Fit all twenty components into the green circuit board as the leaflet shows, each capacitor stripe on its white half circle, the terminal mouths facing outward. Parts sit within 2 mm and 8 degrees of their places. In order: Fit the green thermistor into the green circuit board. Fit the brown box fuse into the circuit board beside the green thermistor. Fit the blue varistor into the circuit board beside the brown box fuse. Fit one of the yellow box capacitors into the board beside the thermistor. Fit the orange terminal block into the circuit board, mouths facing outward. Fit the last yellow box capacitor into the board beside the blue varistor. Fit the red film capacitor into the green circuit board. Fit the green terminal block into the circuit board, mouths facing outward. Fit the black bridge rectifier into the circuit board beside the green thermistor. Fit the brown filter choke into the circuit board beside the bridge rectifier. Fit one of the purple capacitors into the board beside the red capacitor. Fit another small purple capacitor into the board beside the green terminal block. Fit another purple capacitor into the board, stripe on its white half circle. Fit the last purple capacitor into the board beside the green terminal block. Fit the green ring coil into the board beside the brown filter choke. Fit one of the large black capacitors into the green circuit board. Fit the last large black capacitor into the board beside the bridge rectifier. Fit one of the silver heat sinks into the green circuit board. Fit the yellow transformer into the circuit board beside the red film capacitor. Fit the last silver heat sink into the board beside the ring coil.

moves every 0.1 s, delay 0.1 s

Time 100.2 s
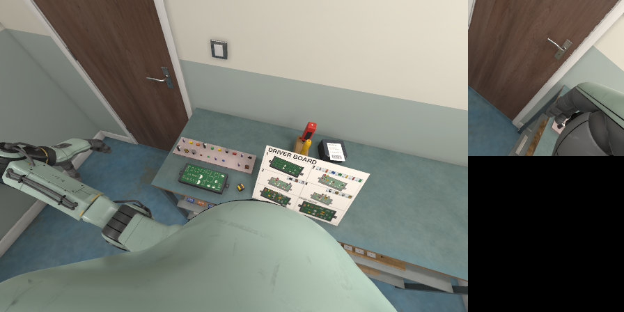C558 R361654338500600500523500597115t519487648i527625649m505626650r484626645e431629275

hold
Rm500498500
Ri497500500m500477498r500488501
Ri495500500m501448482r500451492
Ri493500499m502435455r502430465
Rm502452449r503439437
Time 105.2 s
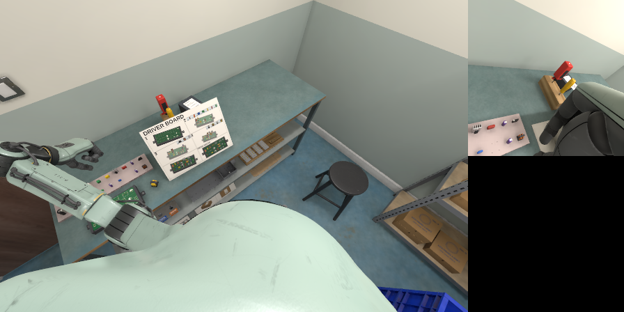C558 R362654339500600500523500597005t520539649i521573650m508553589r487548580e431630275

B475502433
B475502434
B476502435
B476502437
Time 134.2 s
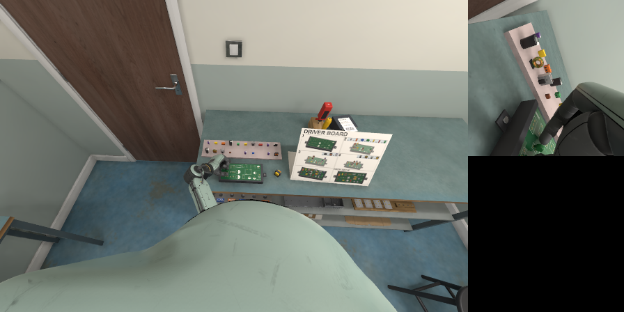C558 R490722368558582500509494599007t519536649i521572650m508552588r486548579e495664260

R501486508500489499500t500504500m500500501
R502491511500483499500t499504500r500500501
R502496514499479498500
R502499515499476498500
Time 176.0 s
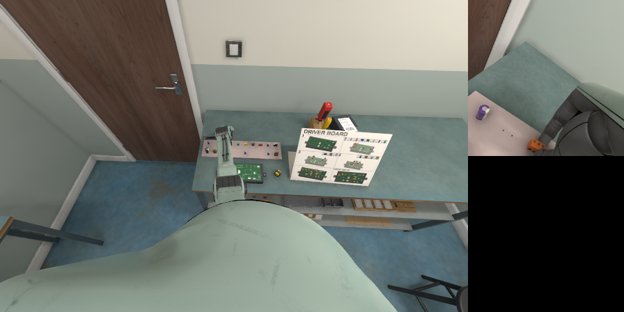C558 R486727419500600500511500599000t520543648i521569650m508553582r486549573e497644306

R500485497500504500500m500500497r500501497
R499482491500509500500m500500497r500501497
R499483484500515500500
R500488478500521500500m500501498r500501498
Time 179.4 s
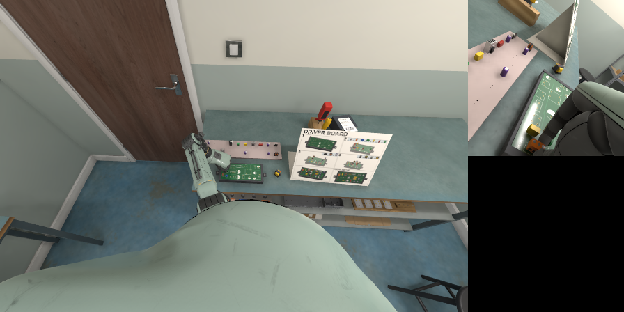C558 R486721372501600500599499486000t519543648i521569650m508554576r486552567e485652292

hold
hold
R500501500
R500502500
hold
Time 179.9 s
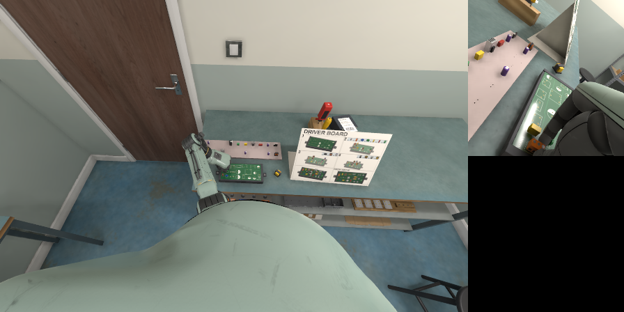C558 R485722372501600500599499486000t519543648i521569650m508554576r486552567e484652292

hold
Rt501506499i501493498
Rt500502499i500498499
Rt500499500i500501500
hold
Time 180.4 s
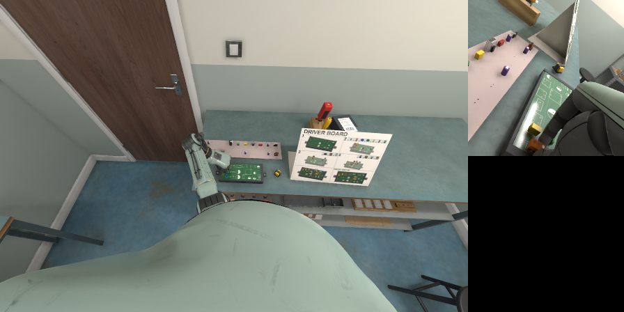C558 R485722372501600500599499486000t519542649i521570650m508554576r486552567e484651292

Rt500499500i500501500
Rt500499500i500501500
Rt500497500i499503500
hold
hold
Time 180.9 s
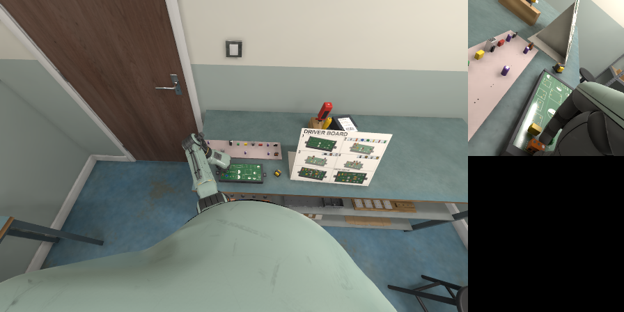C558 R485722372501600500599499486003t519541648i521572650m508554576r486552567e484651292

hold
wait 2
R500499500
R500491500t501499500
R501484501500498500500t501500500m500498504r500498504
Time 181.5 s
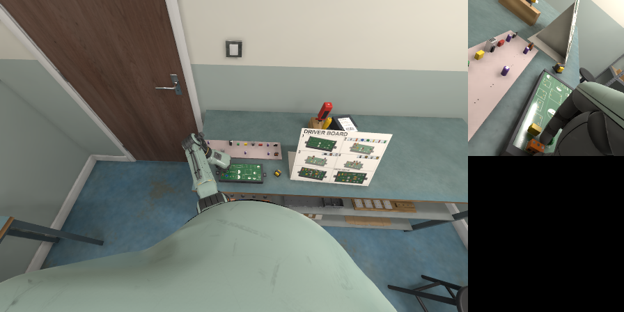C558 R485722372501600500599499486006t519539648i521574650m508554576r486552567e484651292

R506487507498493500500m500497505r501497507
R510493513495487500500m500499509r501497508
R513496519494482499500r500499507
R515499522493479499500m500500504r500500506
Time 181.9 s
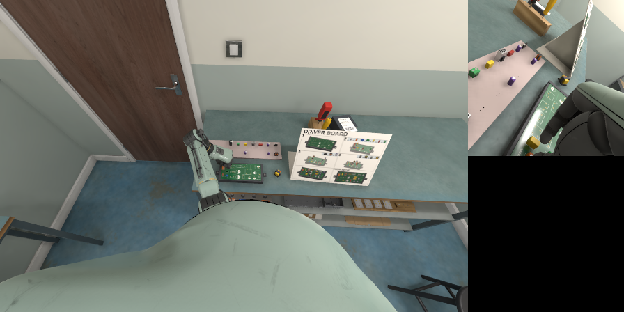C558 R488717376502600495600498501005t520539648i521574651m508551583r487548575e486652293

R515500523493478498500m500500503
R515499523494478498500m500500503
R515500522495478497500
R514500522495478497500m500501502
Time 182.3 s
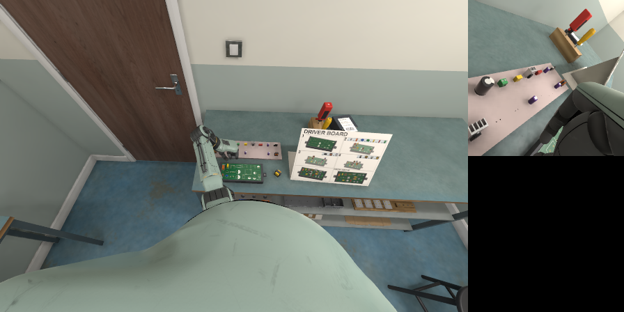C558 R495716384506599486595498530005t520539648i521574651m508551587r487549579e488650297

R514500522495478496500m500501502
R514500522496478496500
R514500522496479495500
R514500521496479495500
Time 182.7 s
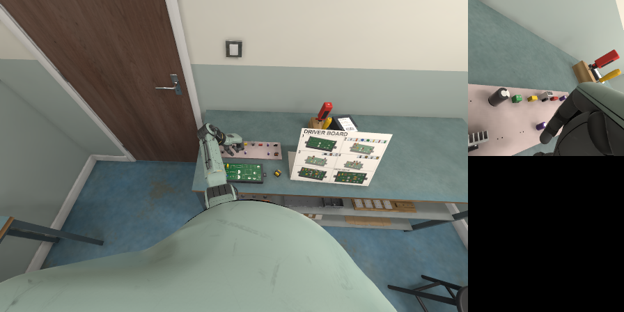C558 R502716394517597482580497560006t520539648i521574651m508553590r487549579e490648300

R514500521497478495500
R514500521497478494500
R514501521498478494500
R514500521499478494500
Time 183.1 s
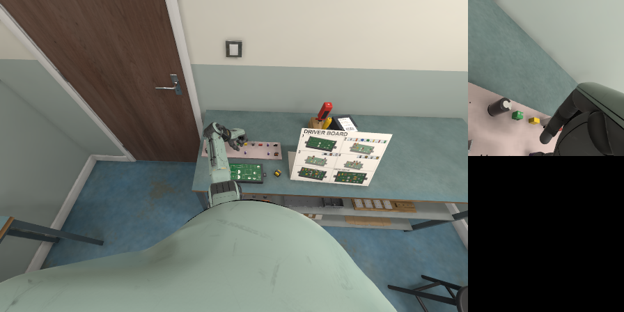C558 R509716404533593484552496585006t520539648i521574651m508553590r487549579e493647302

R514501519499478494500
R513501518499479494500
R511502516500482494500
R509502513501486495500
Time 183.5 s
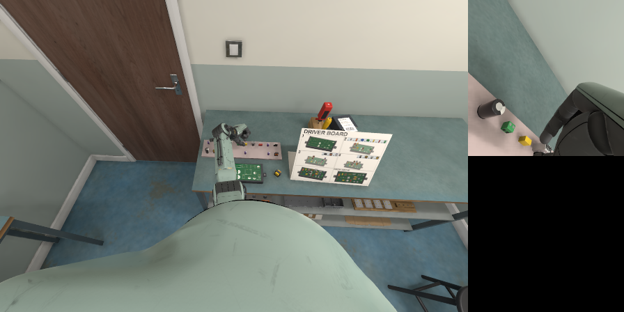C558 R515717412545589492525496597006t520539648i521574651m508553590r487549579e496647303

R506504508501490497500
R504506504500494499500
R502504502
hold
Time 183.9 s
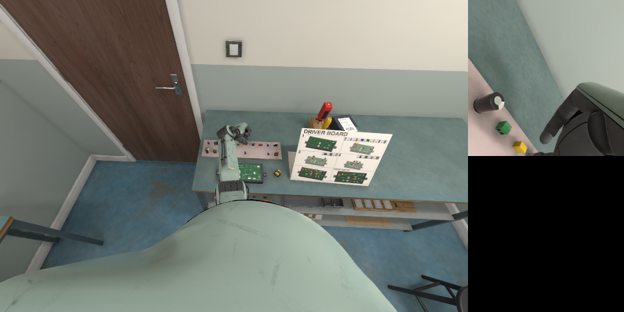C558 R519718417550587500509495599006t520539648i521574651m508553590r487549579e498647303

hold
hold
R500507500t500499500
R500513501
R500514501
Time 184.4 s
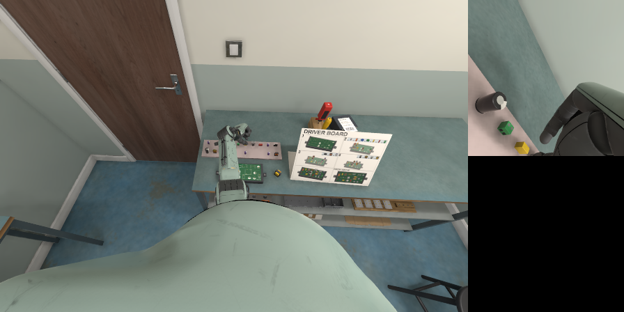C558 R519721417550587500509495600006t520538648i521574651m508553590r487549579e499646304

R499513501
R499512500501499500500
R500509499
hold
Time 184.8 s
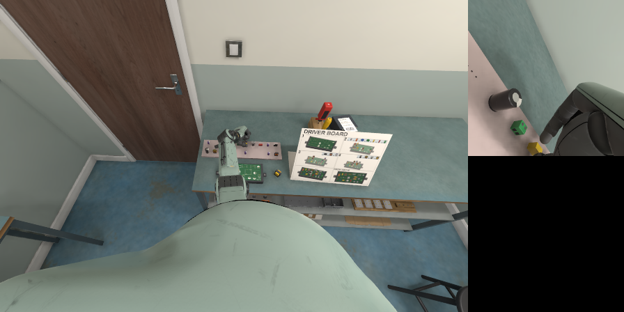C558 R519726417550587501508494600007t520538648i521574651m508553590r487549579e498644306

hold
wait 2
Rt500503500i501495500
R500500500t500504500i501494500
Rt500504500i501493500
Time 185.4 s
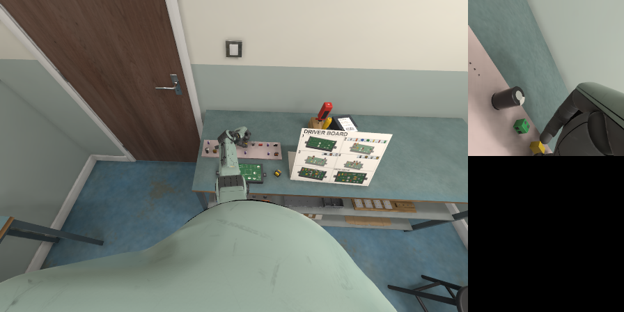C558 R519727417550587501508494600006t520538648i521574651m508553590r487549579e498644307

Rt500504500i501493499
Rt500504500i501494500
Rt500501500i500497499
Rt500505498i501494497m500500498r500500499
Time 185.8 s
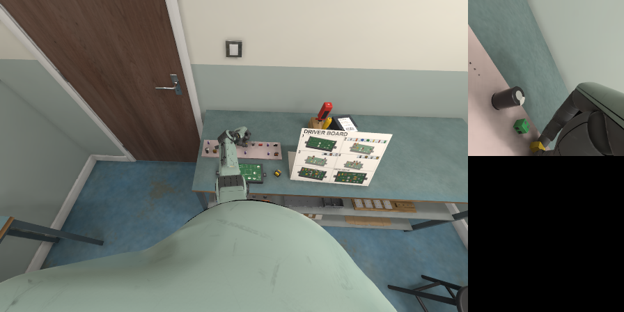C558 R519727417550587501508494600000t520542649i522567651m508553590r487549579e498644307

Rt501508497i502490496m500499496r500500496
Rt501509497
R500500500t501510498i502490497m500500496r500500496
Rm500500496r500500497
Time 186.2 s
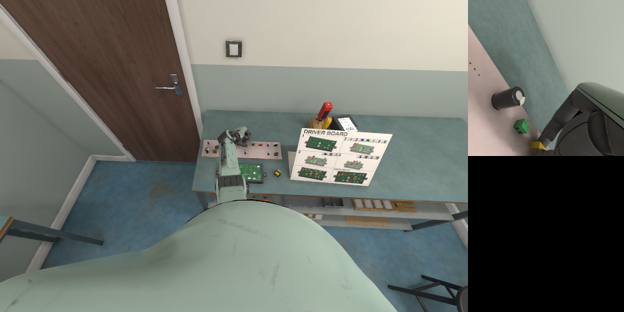C558 R519727417550587501508494600000t520543648i523566651m508552587r487549576e498644307

Ri501489497m500500496r500500497
Rm500500496r500500497
R500497500t501509497m500500496r500501497
R500492500
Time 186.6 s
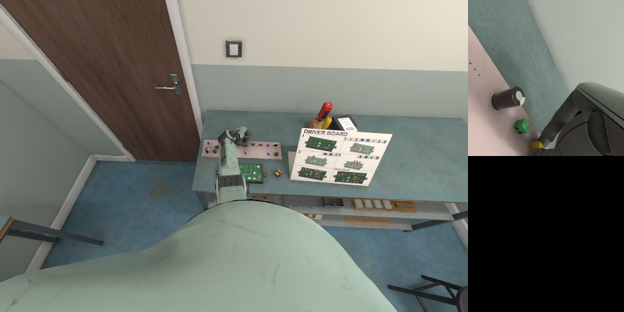C558 R519727417550587501508494600000t520543649i522566651m508552582r487549572e498644307

R498487495m500500496r500501497
R495484486500501500500
R493484478
R490488469m500502499r499501498
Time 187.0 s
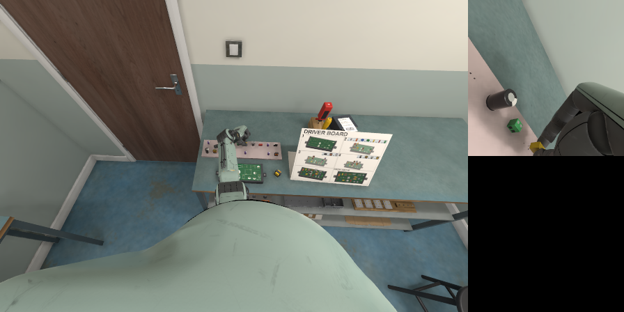C558 R517722415550587501508494599000t520543649i522566651m508552577r487550569e498648301

R486492462
R483496456500501499500
R482498450
R481500446500501500500
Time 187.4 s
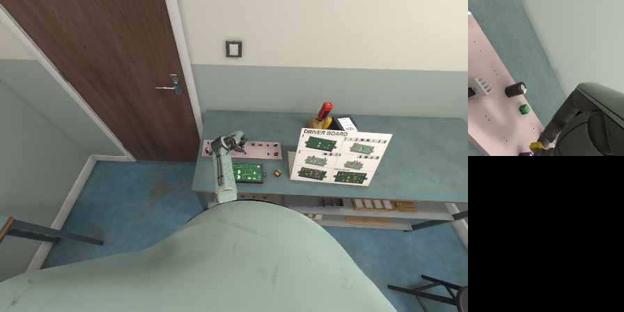C558 R511717399550587502509493599000t520543649i522566651m508554576r486551567e497658282

R480501446
R482501449
R484501454499501499500
R486503462499502500500
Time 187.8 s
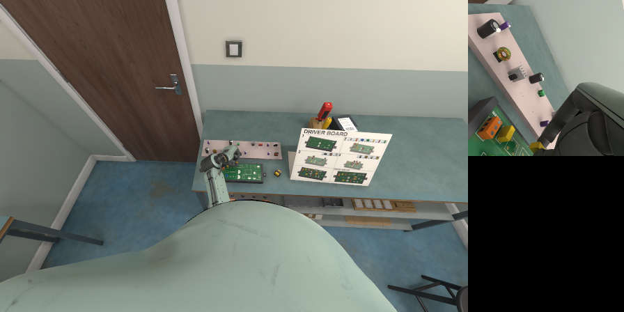C558 R503717375550587502509492599000t520543649i522566651m508554576r486551567e499664261

R489505470
R493506481
R496507491
R498506497500500500500
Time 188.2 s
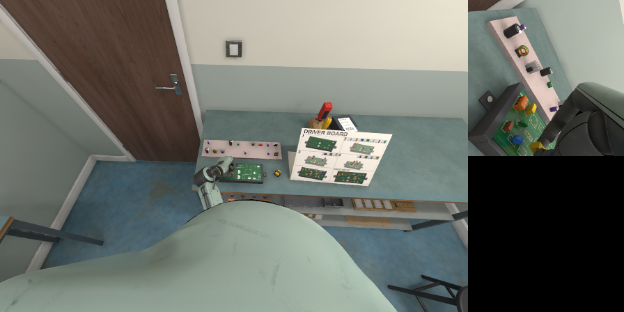C558 R498719362550587502510492599000t520543649i522566651m508554576r486551567e501666250

hold
hold
hold
R501502500
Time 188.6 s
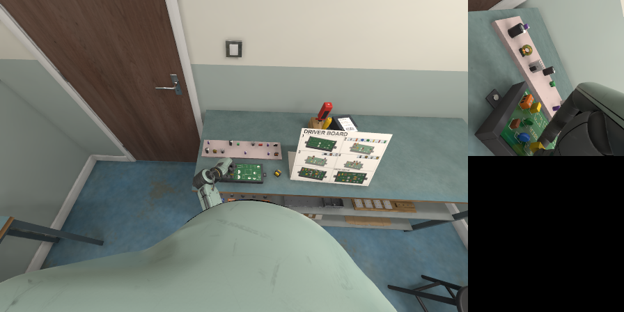C558 R498720361550587502510492599000t520543649i522566651m508554576r486551567e501666249

R501503500501501499500
R500504500
R499504500501500500500
Rt503509497r500501500
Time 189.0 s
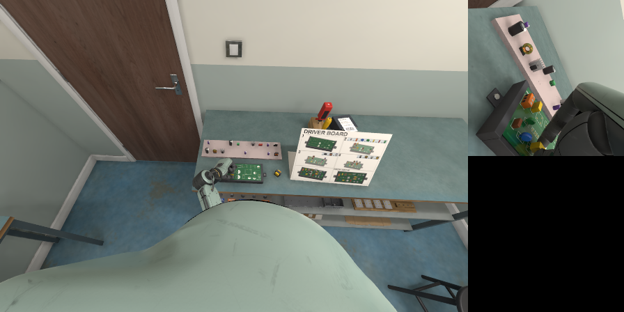C558 R498721361551586502511491599000t519543648i522566651m508554576r486551567e501666250

hold
hold
R500501500
R500503500
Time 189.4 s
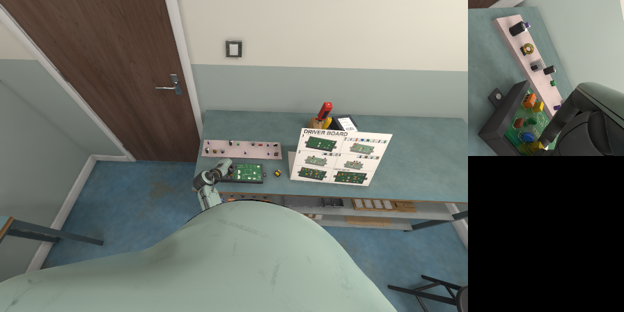C558 R498722361550586503511491599000t520543648i522566651m508554576r486552567e501666249

hold
hold
Rt502507498i501492497
Rt500502499i500497499
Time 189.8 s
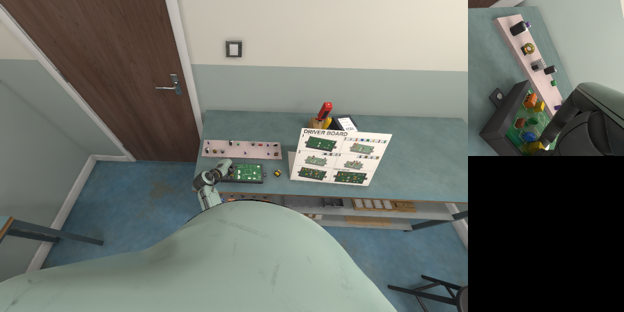C558 R498722361551586503511491599000t520543648i522565651m508554576r486552567e501666249

Rt500499500i500501500
hold
Ri500501500
Rt501499500i500501500
Rt501497500i500503500
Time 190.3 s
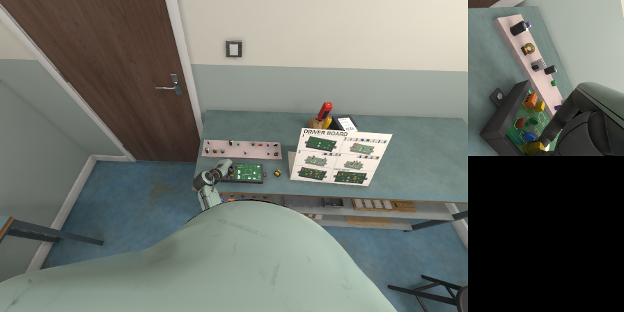C558 R498722361550586503511491599000t519541648i522567651m508554576r486552567e501666249

Rt501495500i500505499
Rt501494500i500504499
Rt500496500i499503500m500499502r500499502
Rt499500500i499503500m500501504r500498506
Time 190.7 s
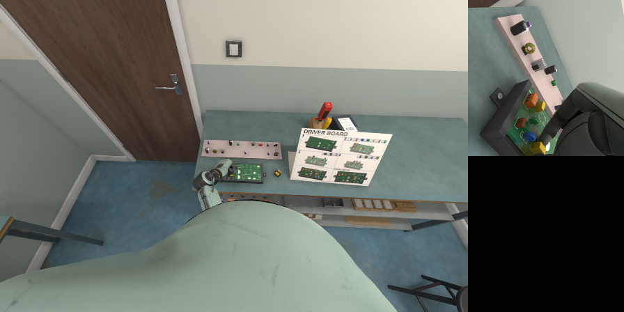C558 R498723361550586502511491599007t520536648i522571650m508554576r486552567e501666249

Rm500501504
R500499500t500503501i500501500m500501505r500499506
R501492500i500499500m500497506r501499506
R502486502t500503500i500499500m500497506r501499506
